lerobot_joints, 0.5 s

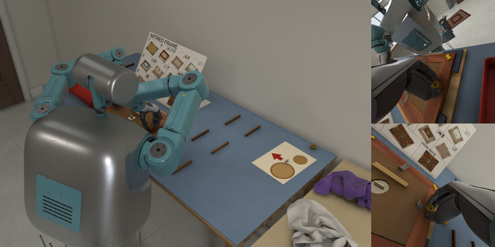R joints 130 1 -103 112 81 -98 137, 470 10 50, 0 1 -100, 88 -48 0, 18, tips 15 30 124, 24 63 125, 6 63 125. L joints 113 34 -94 59 127 -110 -118, 564 253 50, 0 -1 -100, 85 52 -1, 18, tips 15 -30 124, 24 -63 125, 6 -64 125. Torso joints 124. Base. Camera -614 -684 973, 73 35 -58, 44 -90 0
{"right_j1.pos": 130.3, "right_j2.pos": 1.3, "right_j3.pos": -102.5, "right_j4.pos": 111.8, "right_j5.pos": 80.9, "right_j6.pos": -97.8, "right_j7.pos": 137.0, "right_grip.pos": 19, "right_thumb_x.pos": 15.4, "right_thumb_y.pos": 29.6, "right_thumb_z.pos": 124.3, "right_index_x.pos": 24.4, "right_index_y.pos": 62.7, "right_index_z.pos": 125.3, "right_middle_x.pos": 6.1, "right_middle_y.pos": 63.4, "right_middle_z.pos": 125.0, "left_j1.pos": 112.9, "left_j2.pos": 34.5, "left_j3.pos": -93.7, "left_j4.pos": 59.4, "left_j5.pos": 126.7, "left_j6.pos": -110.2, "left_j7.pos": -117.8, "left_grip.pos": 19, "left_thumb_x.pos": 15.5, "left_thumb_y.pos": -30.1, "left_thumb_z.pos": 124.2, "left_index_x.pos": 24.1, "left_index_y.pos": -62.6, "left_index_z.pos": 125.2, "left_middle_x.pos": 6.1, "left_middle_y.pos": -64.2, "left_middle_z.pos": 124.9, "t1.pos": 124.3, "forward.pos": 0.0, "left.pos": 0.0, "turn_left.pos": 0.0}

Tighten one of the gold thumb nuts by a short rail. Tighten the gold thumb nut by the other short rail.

{"right_j1.pos": 130.8, "right_j2.pos": 16.4, "right_j3.pos": -104.2, "right_j4.pos": 124.9, "right_j5.pos": 65.3, "right_j6.pos": -74.2, "right_j7.pos": 99.4, "right_grip.pos": 27, "right_thumb_x.pos": 15.4, "right_thumb_y.pos": 26.6, "right_thumb_z.pos": 124.5, "right_index_x.pos": 24.3, "right_index_y.pos": 66.2, "right_index_z.pos": 125.5, "right_middle_x.pos": 6.1, "right_middle_y.pos": 66.1, "right_middle_z.pos": 125.1, "left_j1.pos": 115.0, "left_j2.pos": 50.4, "left_j3.pos": -95.2, "left_j4.pos": 78.6, "left_j5.pos": 130.1, "left_j6.pos": -82.6, "left_j7.pos": -78.4, "left_grip.pos": 25, "left_thumb_x.pos": 14.9, "left_thumb_y.pos": -27.2, "left_thumb_z.pos": 124.4, "left_index_x.pos": 23.8, "left_index_y.pos": -65.0, "left_index_z.pos": 125.2, "left_middle_x.pos": 6.1, "left_middle_y.pos": -66.5, "left_middle_z.pos": 125.1, "t1.pos": 124.9, "forward.pos": -0.1, "left.pos": 0.0, "turn_left.pos": 0.0}
